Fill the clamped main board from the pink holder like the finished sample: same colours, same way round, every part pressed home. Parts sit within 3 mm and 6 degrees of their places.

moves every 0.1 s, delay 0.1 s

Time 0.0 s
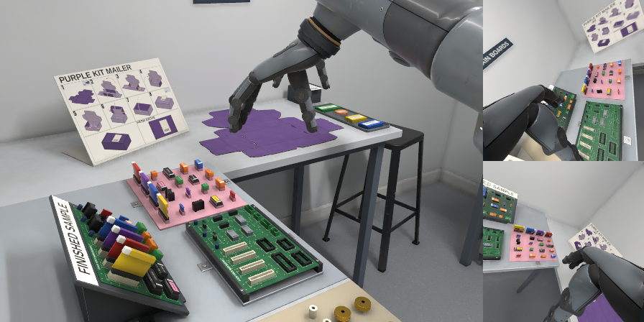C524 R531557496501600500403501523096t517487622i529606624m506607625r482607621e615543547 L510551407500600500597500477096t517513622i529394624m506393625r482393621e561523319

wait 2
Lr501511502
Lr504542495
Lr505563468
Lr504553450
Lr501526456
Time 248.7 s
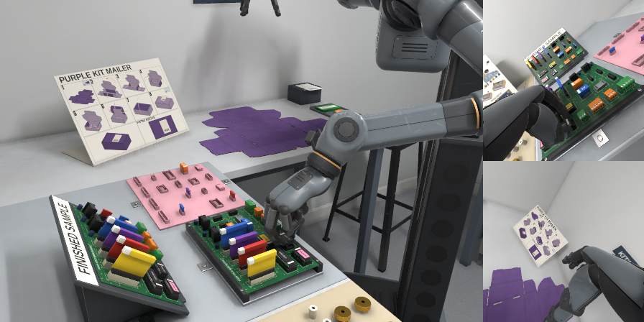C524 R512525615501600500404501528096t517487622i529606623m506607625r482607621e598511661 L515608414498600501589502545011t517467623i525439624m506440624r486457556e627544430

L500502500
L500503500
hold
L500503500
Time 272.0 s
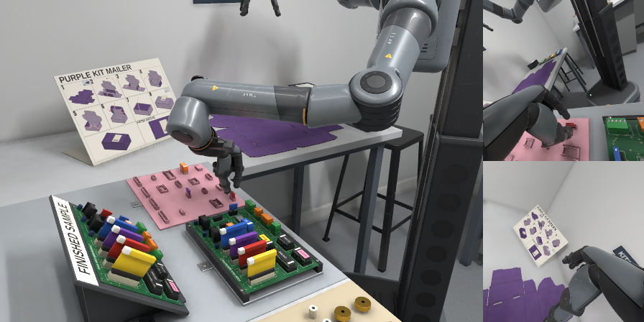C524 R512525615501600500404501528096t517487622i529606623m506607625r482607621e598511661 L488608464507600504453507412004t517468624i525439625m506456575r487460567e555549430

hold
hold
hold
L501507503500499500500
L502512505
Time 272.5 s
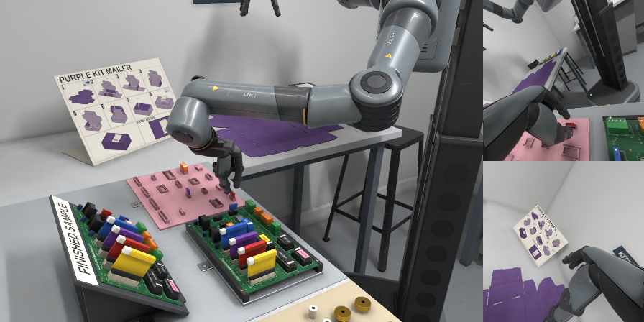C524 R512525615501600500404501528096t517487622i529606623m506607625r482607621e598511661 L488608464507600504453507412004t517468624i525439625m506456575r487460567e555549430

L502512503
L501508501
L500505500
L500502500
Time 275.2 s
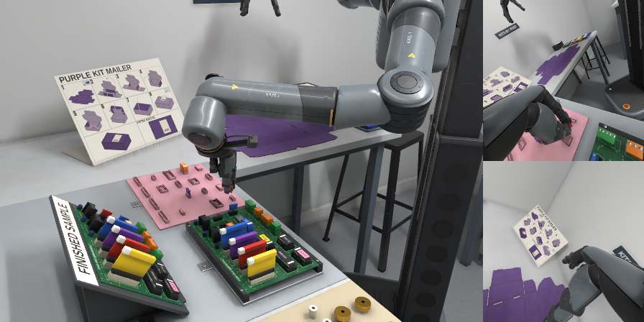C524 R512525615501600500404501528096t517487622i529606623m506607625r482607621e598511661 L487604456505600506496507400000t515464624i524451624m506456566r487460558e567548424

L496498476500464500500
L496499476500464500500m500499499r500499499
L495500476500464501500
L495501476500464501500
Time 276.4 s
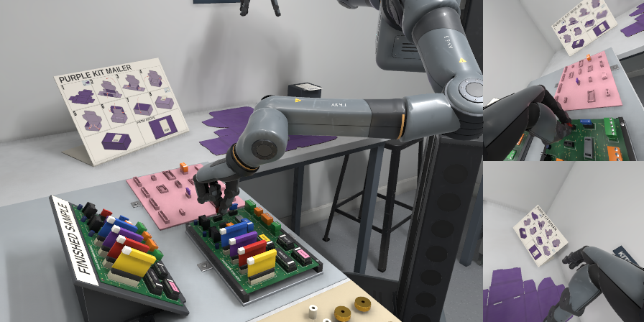C524 R512525615501600500404501528096t517487622i529606623m506607625r482607621e598511661 L482605435495600507587508452000t515464624i524451624m506455564r487458557e593550422

L500501501t505487496i500505497r500499500
hold
hold
hold
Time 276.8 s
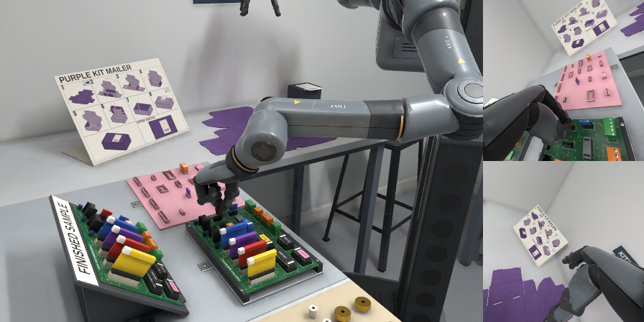C524 R512525615501600500404501528096t517487622i529606623m506607625r482607621e598511661 L482606435495600508587508452000t516464624i524451624m506455564r486457557e593550423

L499500501496501500500t505480493i499509495
L498500503492502500500t505478492i499512494
L498501503494502500500i499512494
Lt506480492i499512493
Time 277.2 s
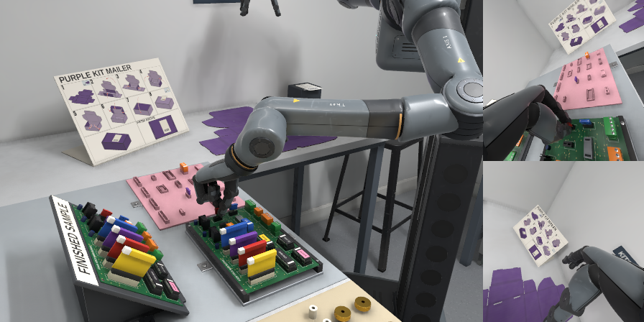C524 R512525615501600500404501528096t517487622i529606623m506607625r482607621e598511661 L482606436495600502587505450000t515463623i524451624m506455564r486457557e592550422

L499501499i499513493
L499502499
L499502500t506484494i499517492
L499502500
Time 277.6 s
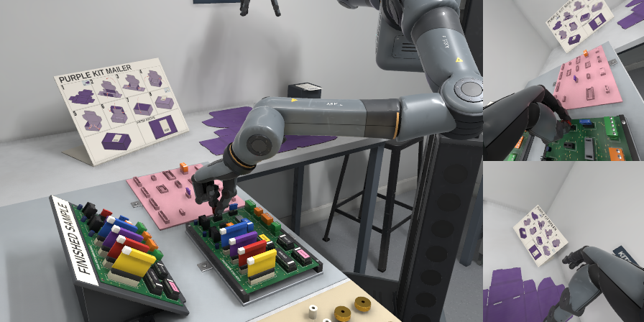C524 R512525615501600500404501528096t517487622i529606623m506607625r482607621e598511661 L481607436495600500586504450000t516459622i524448625m506455564r486457557e592550422

L499501500
L499502500
hold
hold
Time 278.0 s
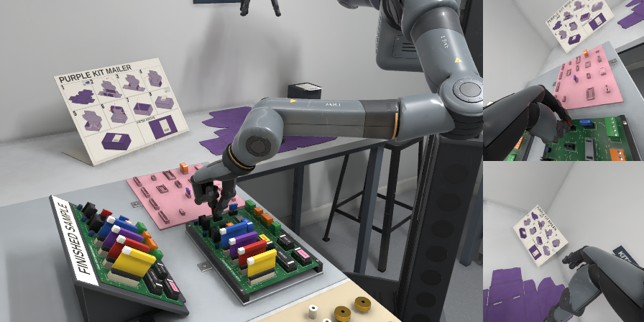C524 R512525615501600500404501528096t517487622i529606623m506607625r482607621e598511661 L481607436495600500586504450000t516459622i524448625m506455564r486457557e591550422

hold
L500503500
L500504499
L500505499
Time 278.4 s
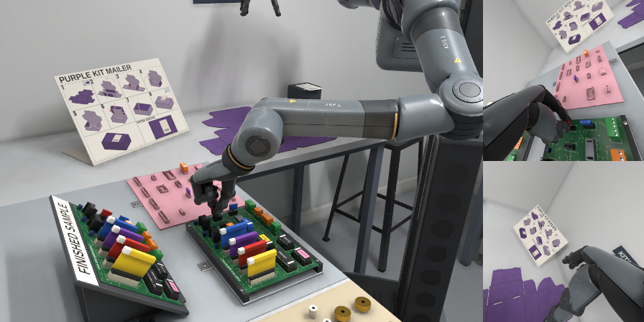C524 R512525615501600500404501528096t517487622i529606623m506607625r482607621e598511661 L481607436495600501586504450000t516459622i524448625m506455564r486457557e591550422

L499505499
L499506498
L500506499
L503506501
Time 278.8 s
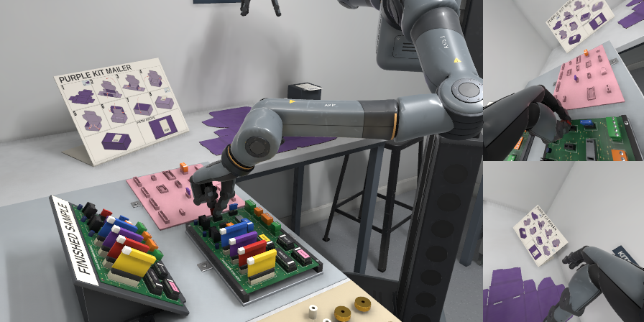C524 R512525615501600500404501528096t517487622i529606623m506607625r482607621e598511661 L480607436495600501586505450000t516459622i524448625m506455564r486457557e591550422

L505507502
L505507502
L503507501
L500507498
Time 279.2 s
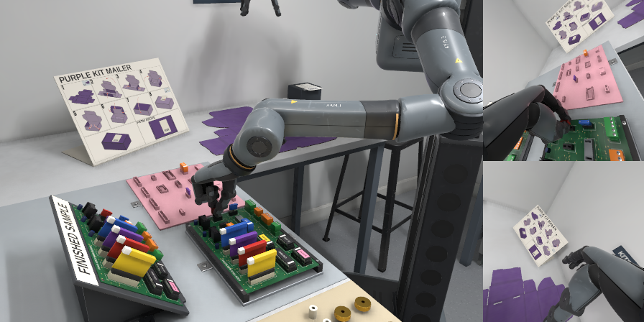C524 R512525615501600500404501528096t517487622i529606623m506607625r482607621e598511661 L481607436495600500586505450000t515459622i524448625m506455564r486457557e592550422

L496506496t503486495i498518491
L496506496
hold
L501506499
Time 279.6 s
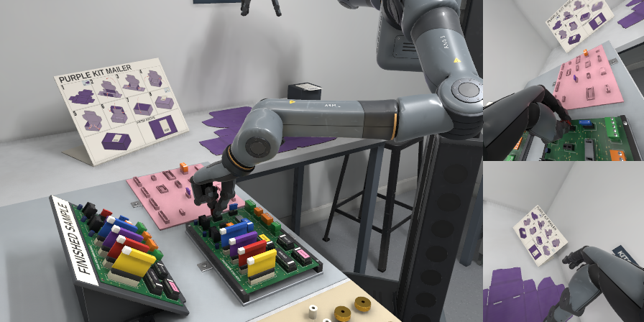C524 R512525615501600500404501528096t517487622i529606623m506607625r482607621e598511661 L480608436495600501586504450000t515459622i524448625m506455564r486457557e590550423

L504506500
L504506500
hold
L501504499t507487495
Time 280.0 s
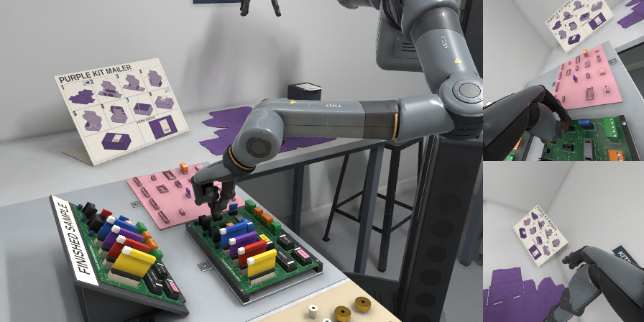C524 R512525615501600500404501528096t517487622i529606623m506607625r482607621e598511661 L481608436495600500586505450000t513457622i524448625m506455564r486457557e591550423

L500503498
L500502498
L501501498
hold
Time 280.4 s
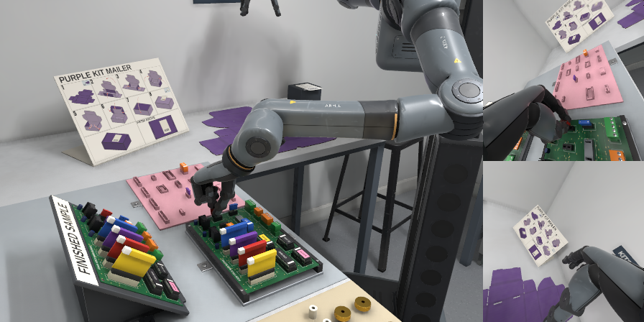C524 R512525615501600500404501528096t517487622i529606623m506607625r482607621e598511661 L481608436495600500586504450000t514458622i524448625m506455564r486457557e591550422

L501501499
hold
hold
L500500499t506488496i498517493
L500499500
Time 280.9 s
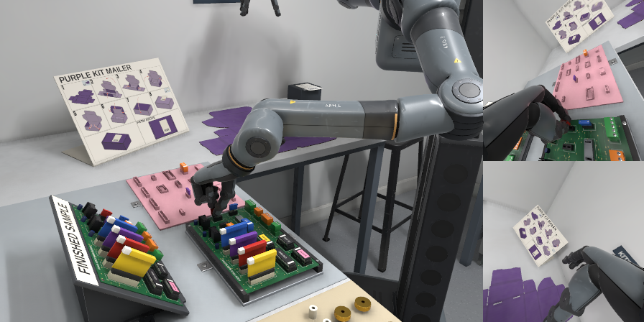C524 R512525615501600500404501528096t517487622i529606623m506607625r482607621e598511661 L481608436495600501586504450000t514458622i524448625m506455564r486457557e591550422

L500498500t506490496i499515493
L500497500t506489496
L500497499t506489496i499514494
L500497500t506489496i499512494
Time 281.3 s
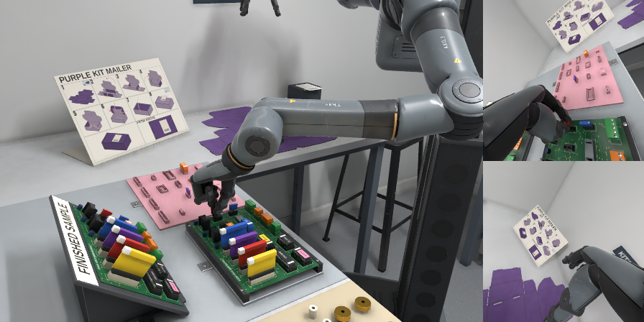C524 R512525615501600500404501528096t517487622i529606623m506607625r482607621e598511661 L481607436495600501586504450000t514460622i524449625m506455564r486457557e591550422

L500498500
hold
Li499512495
L500500501
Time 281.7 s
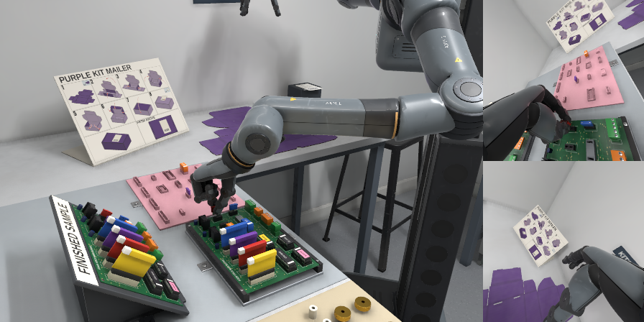C524 R512525615501600500404501528096t517487622i529606623m506607625r482607621e598511661 L481606436495600501586504450000t515459622i524448624m506455564r486457557e591550422

hold
L500499500
Lt505487495i499515493
L502500499501497501500t506485494i499517492
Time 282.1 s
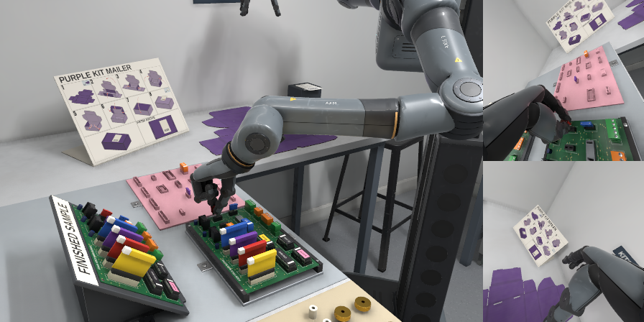C524 R512525615501600500404501528096t517487622i529606623m506607625r482607621e598511661 L481606436495600500586504450000t515459622i524448625m506455564r486457557e591550422

L504501499502494503500i499518492
L504501499502493503500t506485494e512503503
L504501498502493503500e511502503
L503501499503493503500
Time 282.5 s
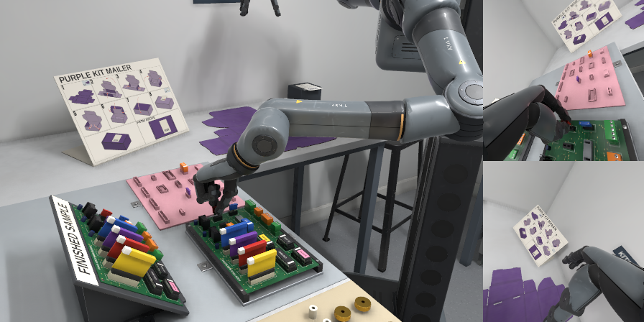C524 R512525615501600500404501528096t517487622i529606623m506607625r482607621e598511661 L481606436493600502589507455000t515459622i524448625m506455564r486457557e595551423

L503501499503493503500
L502501499
hold
hold
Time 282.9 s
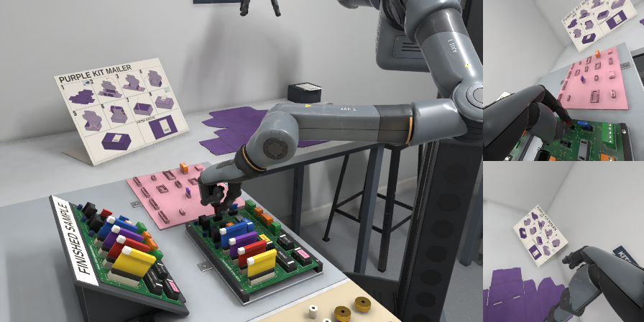C524 R512525615501600500404501528096t517487622i529606623m506607625r482607621e598511661 L483607436489599505592513464000t515459622i524448625m506455564r486457557e599552425

L501501500501500501500
L501501499501500502500
L500501499
L499501499
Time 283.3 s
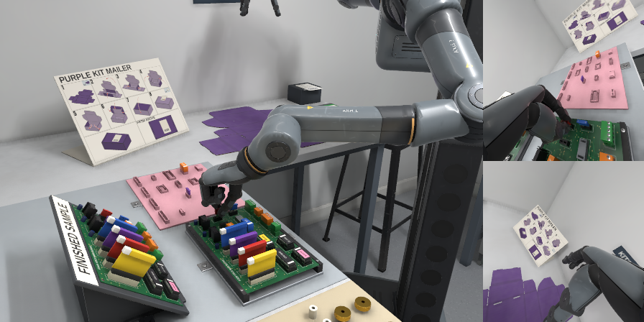C524 R512525615501600500404501528096t517487622i529606623m506607625r482607621e598511661 L483607435487599506592514464000t515459622i524448625m506455564r486457557e599553425

L499502500
L499502500
L499503500
L499503499
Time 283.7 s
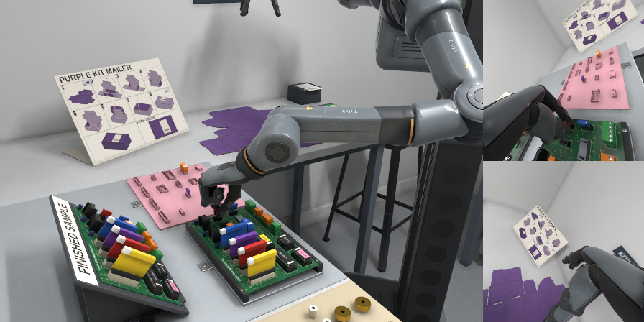C524 R512525615501600500404501528096t517487622i529606623m506607625r482607621e598511661 L482607435486599506592515464000t515459622i524448625m506455564r486457557e599553425

L499504499
L498504499
hold
hold
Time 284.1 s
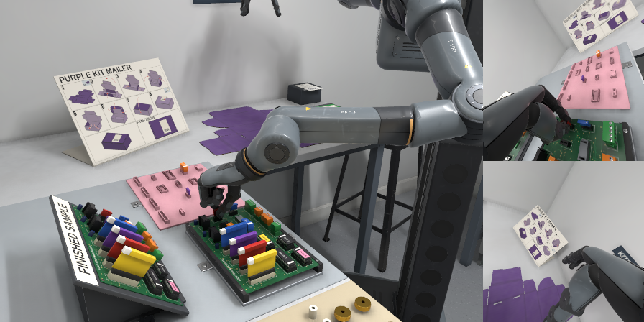C524 R512525615501600500404501528096t517487622i529606623m506607625r482607621e598511661 L482607435486599506592515464000t515459622i524448625m506455564r486457557e598553425

hold
hold
L499503499
L499504499
L498505499
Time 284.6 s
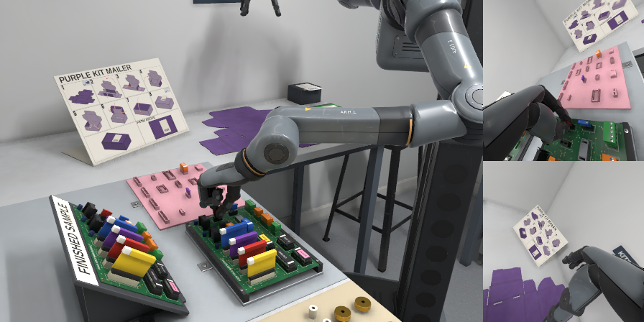C524 R512525615501600500404501528096t517487622i529606623m506607625r482607621e598511661 L482608435486599506592515464000t515459622i524449625m506455564r486457557e598553425

L498505498
L498505498
L499506499
L501506500
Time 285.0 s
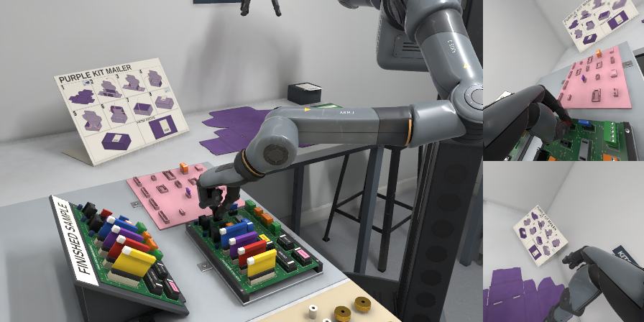C524 R512525615501600500404501528096t517487622i529606623m506607625r482607621e598511661 L482608435486599506592515464000t515460622i524449625m506455564r486457557e598553425

L504506501
L504506501
L502506501
L498505499501500499500
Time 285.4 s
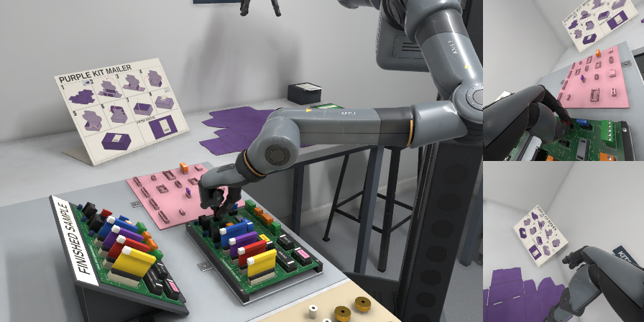C524 R512525615501600500404501528096t517487622i529606623m506607625r482607621e598511661 L482608435486599506592515464000t514459622i524449625m506455564r486457557e599553426

L495505497
hold
hold
L501505499
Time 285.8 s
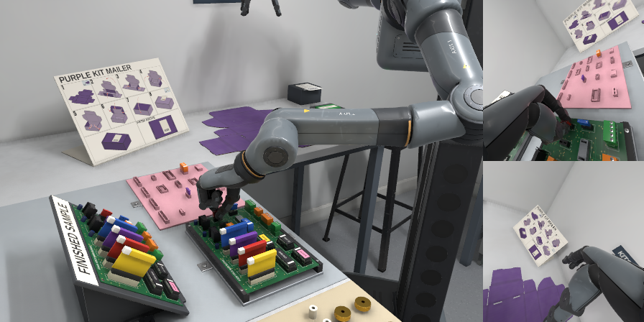C524 R512525615501600500404501528096t517487622i529606623m506607625r482607621e598511661 L482608435487599507592515464000t515460622i524449625m506455564r486457557e597553425

L503505501
hold
hold
L501503500
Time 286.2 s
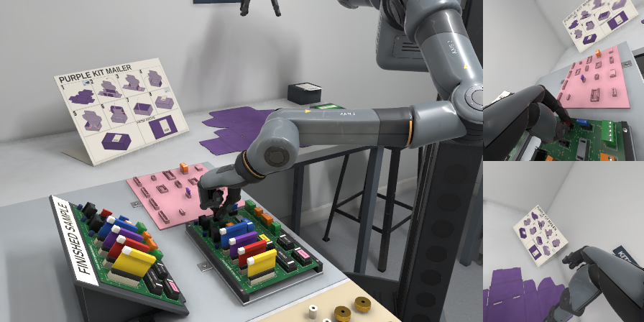C524 R512525615501600500404501528096t517487622i529606623m506607625r482607621e598511661 L482609435486599506592515464000t514460622i524449625m506455564r486457557e598553426

L500501499
L499500499t508484494i499516492
hold
L500500500
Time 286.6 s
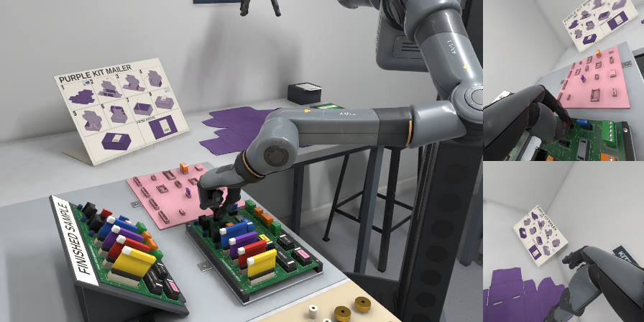C524 R512525615501600500404501528096t517487622i529606623m506607625r482607621e598511661 L482608435487599507592515464000t515460622i524449625m506455564r486457557e598553425

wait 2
Lt503492498i499508497
Lt500501500i500500501
Li500499500
Lt500502500i500499500
Lt501502500i500499499
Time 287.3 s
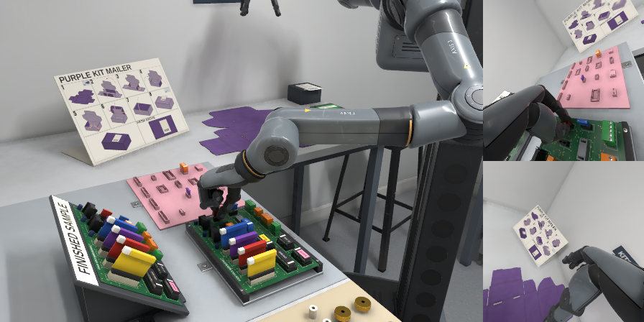C524 R512525615501600500404501528096t517487622i529606623m506607625r482607621e598511661 L482608435487599507592515464000t514461622i524447626m506455564r486457557e598553425

L500500499t501502500i501495500
Lt502505500i501489499m500501504r500501504
Lt503506501i501487498m500500506r500501505
L500500500m500500506r500501505
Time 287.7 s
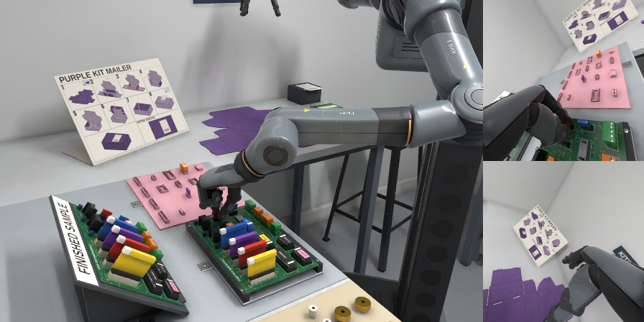C524 R512525615501600500404501528096t517487622i529606623m506607625r482607621e598511661 L482608435487599507592515464000t515465623i524445626m506455564r486457557e598553425

Lt501501501i500497500m500500506r500501505
L500495501i500502501m500500505r500501504
L500485500m500501504r500501504
L497478505500494500500
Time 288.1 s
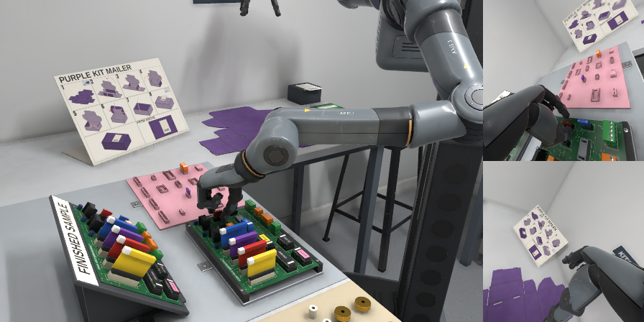C524 R512525615501600500404501528096t517487622i529606623m506607625r482607621e598511661 L482608435487599507592515464005t517469624i525437625m506456572r487459564e598553425

L492477515500482499500
L487481525500471499500m500500501
L484488531500465499500
L482494535500462499500
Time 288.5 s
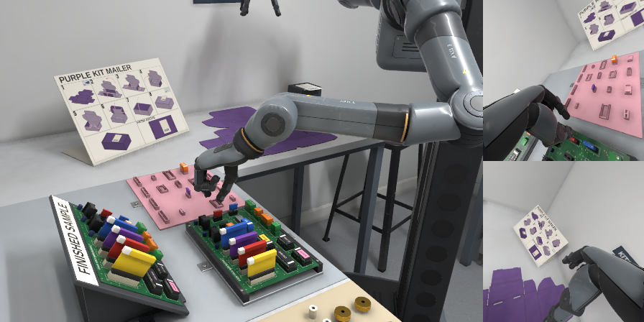C524 R512525614501600500404501528096t517487622i529606623m506607625r482607621e598511661 L479599440487599504598513487004t517468624i525439625m506456574r487459566e598558430

L482498535501460499500
L482501535501460499500
L482504535501461499500
L483508534501462499500
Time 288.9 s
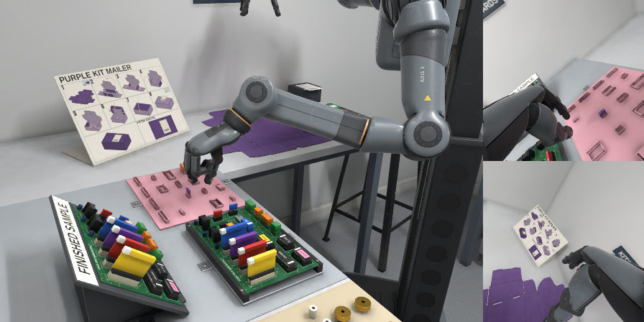C524 R512525615501600500404501528096t517487622i529606623m506607625r482607621e598511661 L472598453488599499589511543004t517468624i525439625m506456575r487459566e587575451

L484512533502463499500
L487515528501469500500
L491517519501479500500
L496515509501489500500e489499510
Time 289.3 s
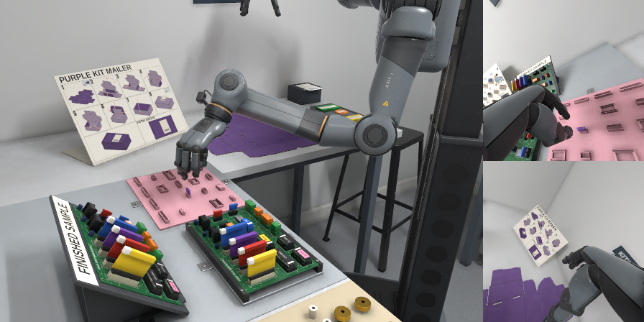C524 R512525615501600500404501528096t517487622i529606623m506607625r482607621e598511661 L465603466490599496555509583004t517468624i525439625m506456575r487459566e570580471

L499511502e495499497
L500507499500499500500e499500494
L500504499
hold
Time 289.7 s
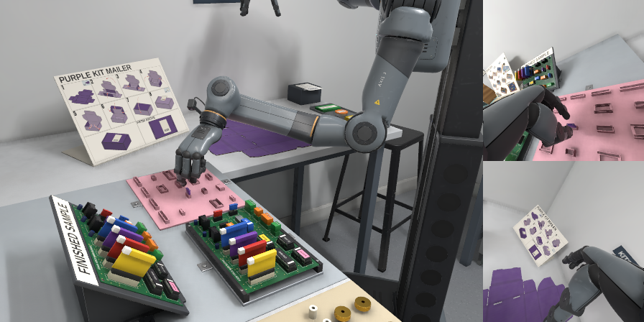C524 R512525615501600500404501528096t517487622i529606623m506607625r482607621e598511661 L464607468490599496546508588004t517468624i525439625m506456575r487459566e567579473

hold
hold
L501500499
hold
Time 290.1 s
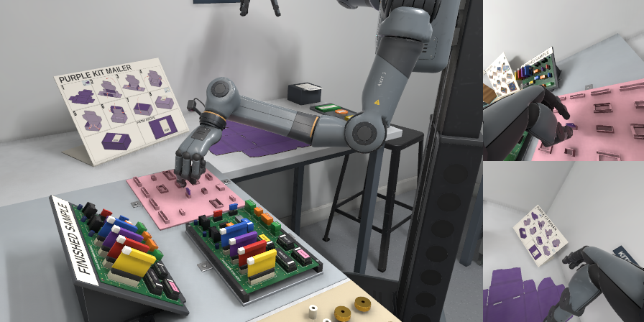C524 R512525615501600500404501528096t517487622i529606623m506607625r482607621e598511661 L464608468490599496546508588004t517468624i525439625m506456575r487459566e567579473

hold
hold
L499506498
L498512497500499500500
